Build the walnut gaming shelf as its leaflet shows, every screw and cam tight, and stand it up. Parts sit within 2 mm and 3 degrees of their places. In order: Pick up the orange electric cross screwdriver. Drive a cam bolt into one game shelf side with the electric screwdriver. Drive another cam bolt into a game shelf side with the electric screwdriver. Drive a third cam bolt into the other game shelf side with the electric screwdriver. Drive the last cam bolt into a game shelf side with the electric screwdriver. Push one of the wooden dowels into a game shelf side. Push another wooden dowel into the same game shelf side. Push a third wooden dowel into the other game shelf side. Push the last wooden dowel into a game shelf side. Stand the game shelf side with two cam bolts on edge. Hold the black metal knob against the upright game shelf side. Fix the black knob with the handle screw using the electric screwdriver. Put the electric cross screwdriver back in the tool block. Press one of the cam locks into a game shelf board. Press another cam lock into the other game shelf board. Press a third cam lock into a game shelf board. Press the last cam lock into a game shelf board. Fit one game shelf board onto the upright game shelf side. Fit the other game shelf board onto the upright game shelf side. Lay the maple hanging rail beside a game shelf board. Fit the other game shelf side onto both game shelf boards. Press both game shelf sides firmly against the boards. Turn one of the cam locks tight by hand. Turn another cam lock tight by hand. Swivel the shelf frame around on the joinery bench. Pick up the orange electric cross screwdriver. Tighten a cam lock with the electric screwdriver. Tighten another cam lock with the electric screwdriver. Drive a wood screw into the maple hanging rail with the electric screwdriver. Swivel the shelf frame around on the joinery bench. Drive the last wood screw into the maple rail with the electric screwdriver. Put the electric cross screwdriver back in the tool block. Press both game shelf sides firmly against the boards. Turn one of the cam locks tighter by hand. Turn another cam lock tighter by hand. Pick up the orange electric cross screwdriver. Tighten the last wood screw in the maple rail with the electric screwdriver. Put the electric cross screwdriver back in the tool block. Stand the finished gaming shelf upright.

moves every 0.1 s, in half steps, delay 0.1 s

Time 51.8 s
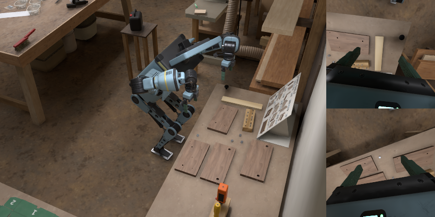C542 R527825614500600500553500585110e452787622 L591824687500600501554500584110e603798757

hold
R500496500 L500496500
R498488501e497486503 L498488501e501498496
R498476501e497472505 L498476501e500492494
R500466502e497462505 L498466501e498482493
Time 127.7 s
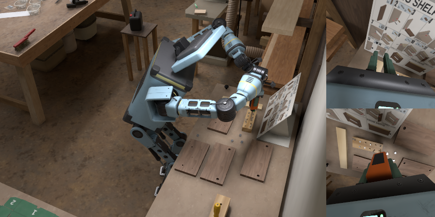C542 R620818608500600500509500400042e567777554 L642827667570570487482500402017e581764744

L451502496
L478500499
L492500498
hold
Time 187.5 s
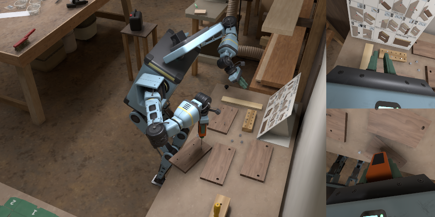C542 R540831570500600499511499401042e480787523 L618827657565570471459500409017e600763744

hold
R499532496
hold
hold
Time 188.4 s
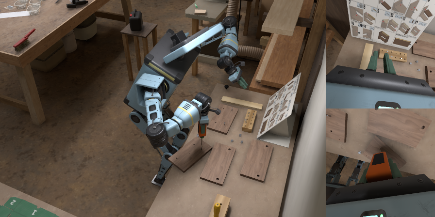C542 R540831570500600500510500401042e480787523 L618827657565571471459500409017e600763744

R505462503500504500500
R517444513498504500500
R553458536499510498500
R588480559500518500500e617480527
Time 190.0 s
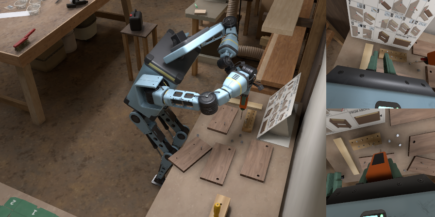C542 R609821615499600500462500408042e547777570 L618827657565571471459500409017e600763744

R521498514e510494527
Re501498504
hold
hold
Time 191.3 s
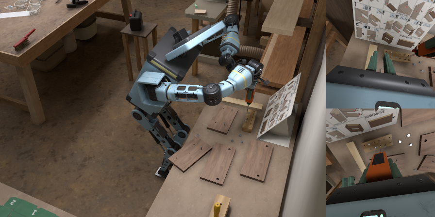C542 R618821627500600500457500410042e554777586 L621827665564571471459500409017e605763752

B500527497
B500522498
B500516498
B500508499
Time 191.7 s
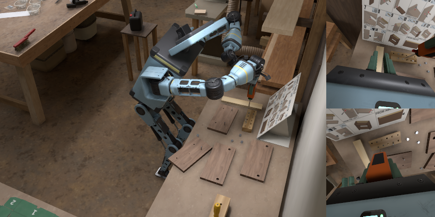C542 R623821637500600500457500410042e558776597 L626827675564571470458500409017e610763762

hold
hold
hold
hold
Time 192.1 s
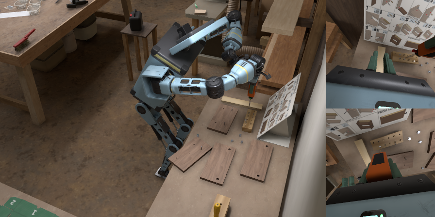C542 R623821638500600500456500410042e558776598 L627827676564571470458500409017e611763764

hold
hold
hold
R491498477
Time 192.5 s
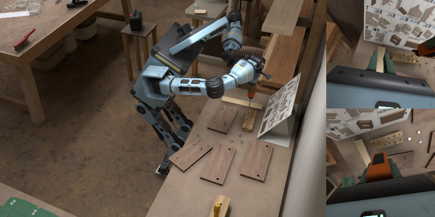C542 R623821638500600500456500410042e558777598 L627827676564571470458500409017e611763763

R481496452
R471496425500498500500
R468496414
R474496430e466498444
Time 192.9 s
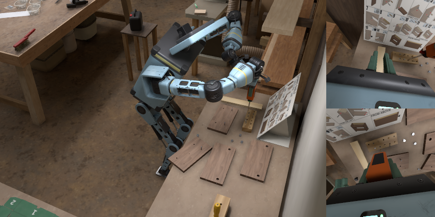C542 R619820629500600500457500410042e554777589 L627827676564571470458500409017e611763764

R484496457e479496468
R492496482500498500500e491500485
Re497500495
hold
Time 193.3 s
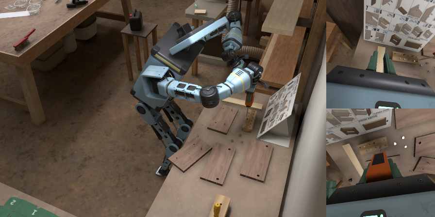C542 R615820618500600500458500409042e549778581 L627828676564571470458500409017e611763764

R500498500
hold
hold
R495502505497500497500
R489504510494500492500
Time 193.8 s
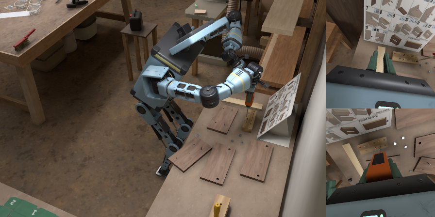C542 R615820618500600500458500409042e549777581 L627827676564571470458500409017e611763764

R482508516490500489500
R476512521487500486500
R475514525485500484500
R478512521485502484500
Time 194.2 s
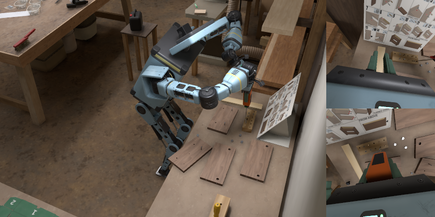C542 R611823622510599491458496409042e547777578 L627827676564571470458500409017e611763764

R486512513490500489500
R495512505
R500508500500500500500
hold
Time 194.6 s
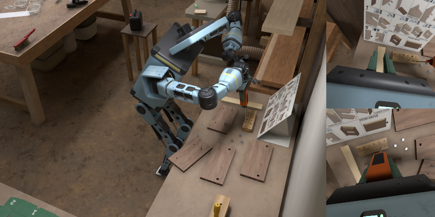C542 R608826625516598486458494410042e547778577 L627827676564571470458500409017e611763764

R500500500
R500502500
R500506498
R502508499
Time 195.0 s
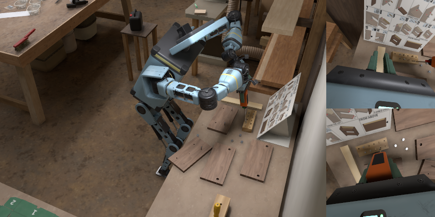C542 R609827625516598486457494410042e547778577 L627827676564571470458500409017e611763764

R502506500
R500502500
hold
R500500500e498492500
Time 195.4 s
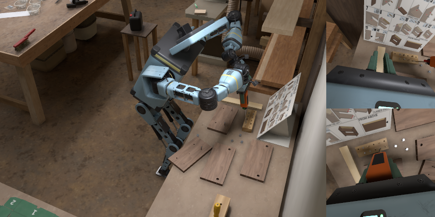C542 R609828624516598485457493410042e547779577 L627827676564571470458500409017e611763764

hold
hold
hold
hold
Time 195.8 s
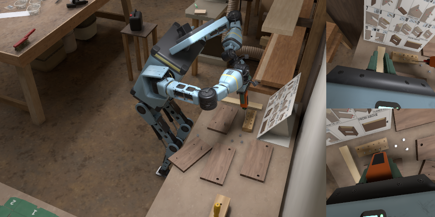C542 R609829624516598486457494410042e547778577 L627827676564571470458500409017e611763763

R500498500
R500500500
R500502500
hold
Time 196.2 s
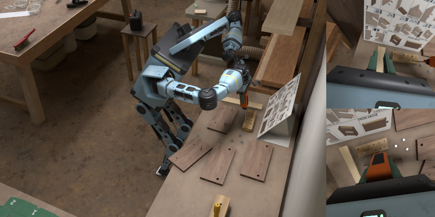C542 R609829624516598486457494410042e547778577 L627827676564571470458500409017e611763763

hold
hold
hold
R500494502
R498488501
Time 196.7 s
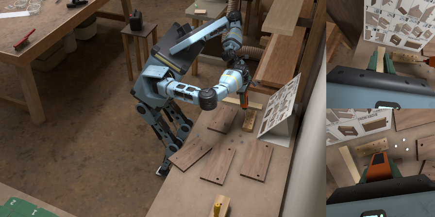C542 R609829624516598486457494410042e547779577 L627827676564571470458500409017e611763763

R497480503
R498474501502500500500
R511466488508500510500
R525462475516500518500
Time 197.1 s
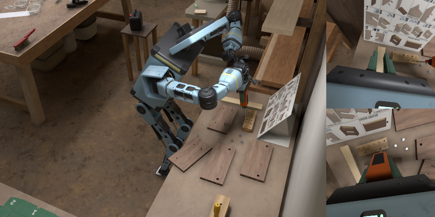C542 R609826625516598486457494410042e546777577 L627827676564571470458500409017e611763763

R530466472519500521500
R525476473516500518500
R514486485510500511500
R505494497
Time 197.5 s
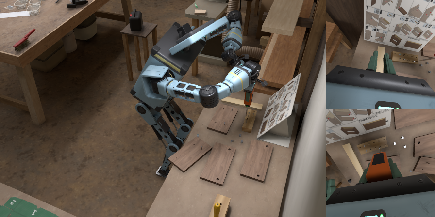C542 R614819619501600499458499409042e549776580 L627827676564571470458500409017e611763763

hold
hold
hold
R499502504497500497500
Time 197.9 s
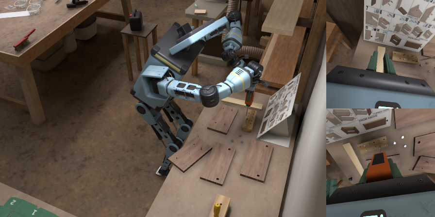C542 R615818618500600500458500409042e549776581 L627827676564571470458500409017e611763763

R497506512493500496500
R495512519487500495500
R494518525483500494500
R493520527483500494500
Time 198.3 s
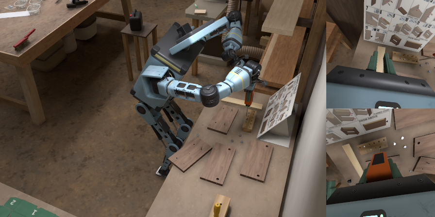C542 R614820620503600495458496410042e550776582 L627827676564571470458500409017e611763763

R494518525485500494500
R496516516491500496500
R499512506
R500506498
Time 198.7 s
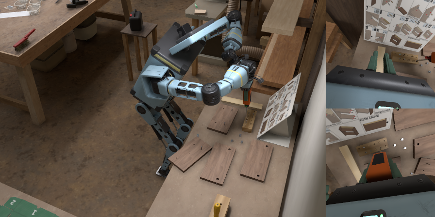C542 R613825626507598484458488410042e551777585 L627827676564571470458500409017e611763763

R500502498
R500500500
R500502500
R500506500
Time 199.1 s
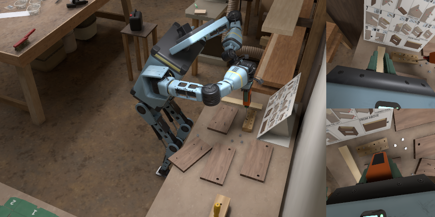C542 R613826625507598484457488410042e551777584 L627827676564571470458500409017e611763763

R499508498
R499506498
R500508498
hold
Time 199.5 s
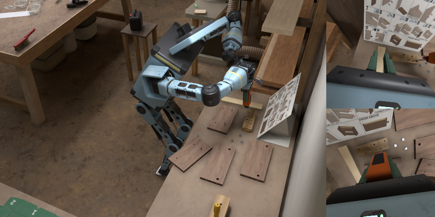C542 R613827625507598484458489410042e551778584 L627827676564571470458500409017e611763763

hold
hold
hold
hold
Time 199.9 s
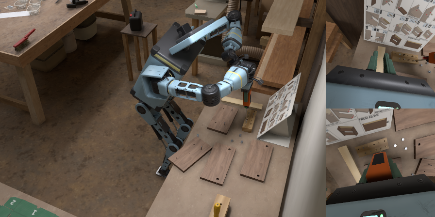C542 R613827625507598484457488410042e551778584 L627827676564571470458500409017e611763763

hold
R499490504
R497484503e500486502
R500474498504500501500e496480499
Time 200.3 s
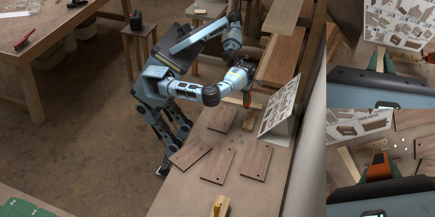C542 R613827625507598484458488410042e551777584 L627827676564571470458500409017e611763763

R503466488509500504500
R505460470519500507500
R509462457526500511500
R508476469519500507500
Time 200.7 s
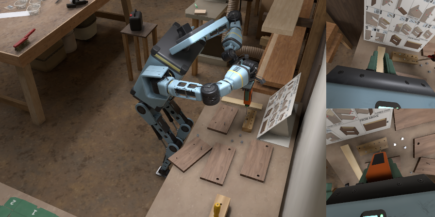C542 R614820621503600494458496409042e549776581 L627827676564571470458500409017e611763764

R502492490
R500498502500500500500
hold
R500498500
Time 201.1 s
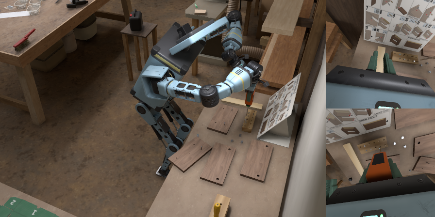C542 R615818618501600500458500409042e549776581 L627827676564571470458500409017e611763764

hold
hold
R499502506496500499500
R495504511493500496500
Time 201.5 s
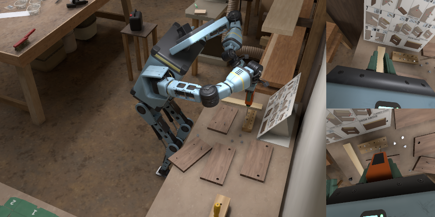C542 R615818618501600500458500409042e549776581 L627827676564571470458500409017e611763764

R493508519489500495500
R492514525485500494500
R491516529483500492500
R489514528483500492500
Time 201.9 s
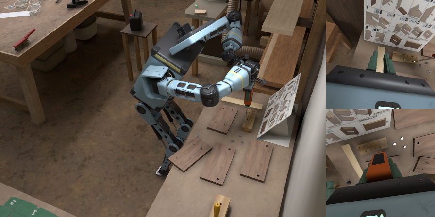C542 R614821622504600492458494410042e550776582 L627827676564571470458500409017e611763764

R489514526485500492500
R490514522487500493500
R495514513491500496500
R499510504
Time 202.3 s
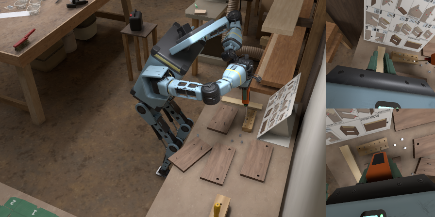C542 R611825628510597480457486411042e552775585 L627827676564571470458500409017e611763763

hold
R500500498
R500502500
R500504500
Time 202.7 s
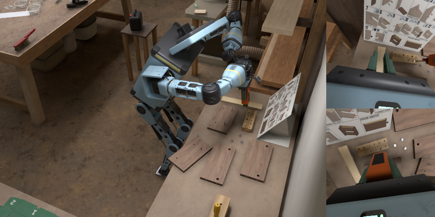C542 R612826628510597479457485411042e552776585 L627827676564571470458500409017e611763763

R500506498
R500508498
R500506498
R500506498
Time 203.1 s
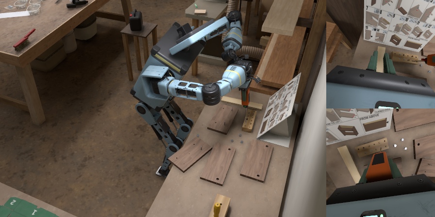C542 R612827628510597479457485411042e552777585 L627827676564571470458500409017e611763764

hold
R500504498
hold
hold
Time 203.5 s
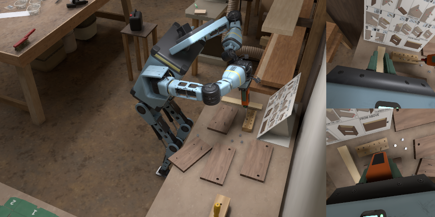C542 R612827628510597479457485411042e552777585 L627827676564571470458500409017e611763764

hold
hold
hold
R500500498
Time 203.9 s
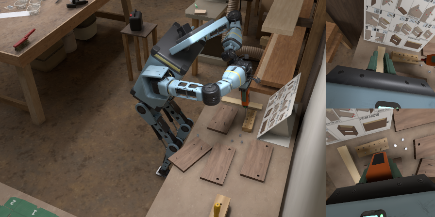C542 R612828628510597479457485411042e552777585 L627827676564571470458500409017e611763763

R503500497502500500500
R504500493503500503500
R504500491505500503500
R504500491
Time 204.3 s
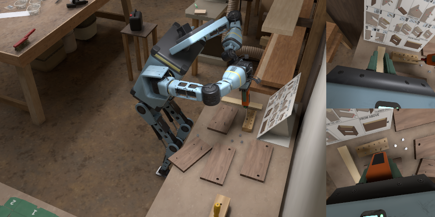C542 R612828627509598481457486411042e552777584 L627827676564571470458500409017e611763764

R504500491504500501500
R504500491505500503500
R504500491505500503500
R504500491503500503500
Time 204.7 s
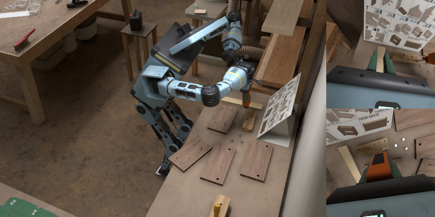C542 R613827625508599485458489410042e551778583 L627827676564571470458500409017e611763764

R504502491503500503500
R504502491506500501500
R504502491506500501500
R503500488503500503500
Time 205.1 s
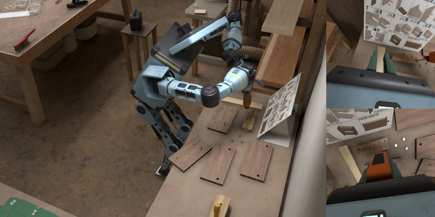C542 R614827623506599489458493410042e550779582 L627827676564571470458500409017e611763764

R502500490503500503500e499498498
R504502493505500503500e497494497
R504502493505500503500e499502498
R504500491503502503500e499506498
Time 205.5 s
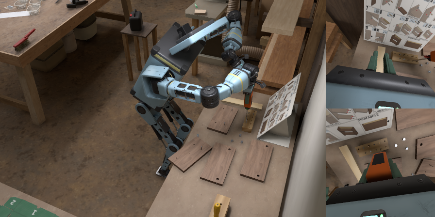C542 R615827622504600493458495409042e550778581 L627827676564571470458500409017e611763764

R504500491503500503500e499506498
R504500491505500503500e499504498
R504500493505500503500e497502497
R504500493506500501500
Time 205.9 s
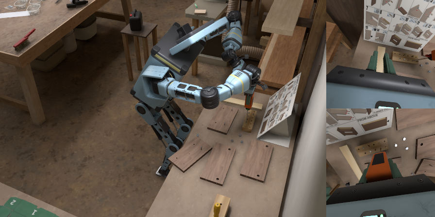C542 R616827619501600497458498409042e550780581 L627827676564571470458500409017e611763764

R504500493504500501500
hold
R500498498502500500500
R500500498
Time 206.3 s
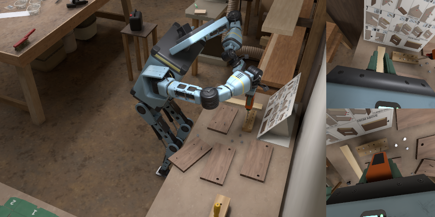C542 R616827618501600499458500409042e549780580 L627827676564571470458500409017e611763764

hold
hold
R500492500
R500482500
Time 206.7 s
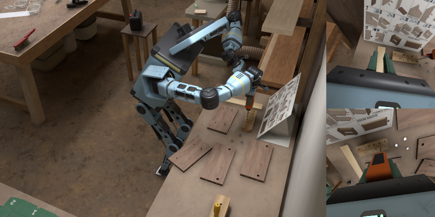C542 R616827618501600500458500409042e549780580 L627827676564571470458500409017e611763764

R500464500500500500500
R497452497
R481442479
R462436455
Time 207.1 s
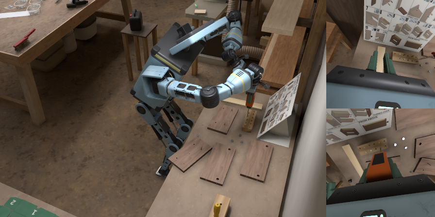C542 R616820617500600500458500409042e549777581 L627827676564571470458500409017e611763764

R441442432e445474439
R424452415e425464430
R421458410e416464432
R426462416e418478440
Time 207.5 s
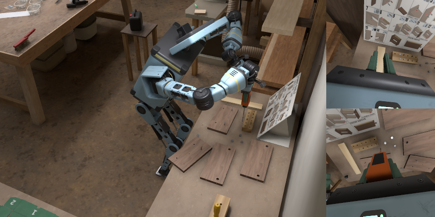C542 R604808604501600500458500409042e537771569 L627827676564571470458500409017e611763764

R444470437e440486460
R465478460e460486478
R483492484e482490491
hold
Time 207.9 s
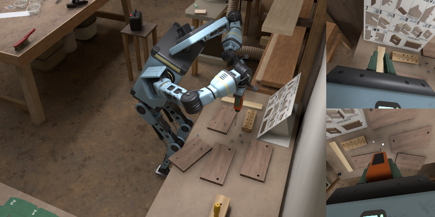C542 R591802590500600500458501409042e524767560 L627827676564571470458500409017e611763764

hold
hold
hold
B495495500
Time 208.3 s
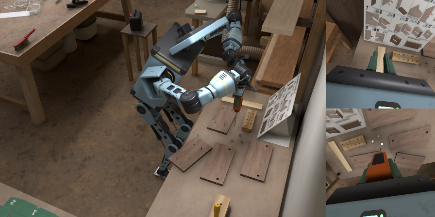C542 R591802589500600500458500409042e523766559 L627827676564571470458500409017e611763764

R500498500 B488488500
B480480501
B473474501
B470471501
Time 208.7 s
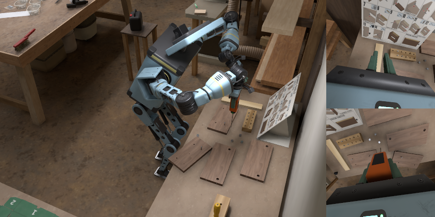C542 R581802586500600500458500409042e513766556 L617828673564571470458500409017e600763760

B469470501
B471472501
B476477501
B484484501
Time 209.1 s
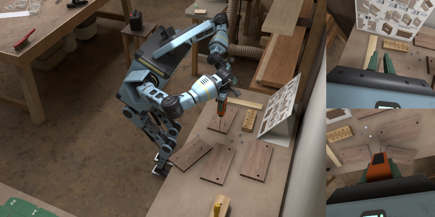C542 R564802580500600500458501409042e496766550 L599827667564570470458500409017e584763755

B492492500
hold
hold
hold
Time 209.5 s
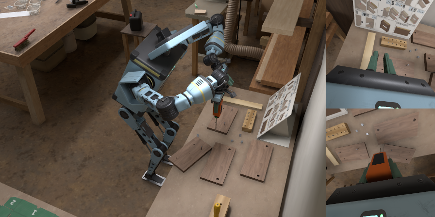C542 R562802579500600500458500409042e493766549 L597827666564571470458500409017e581763753

hold
hold
hold
hold
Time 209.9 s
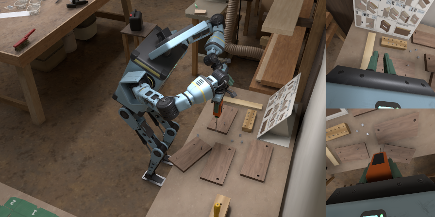C542 R562802579500600500458500409042e494766549 L597827666564571470458500409017e581763754

R485506484
R466516463
R445528439
R432536423e418526457
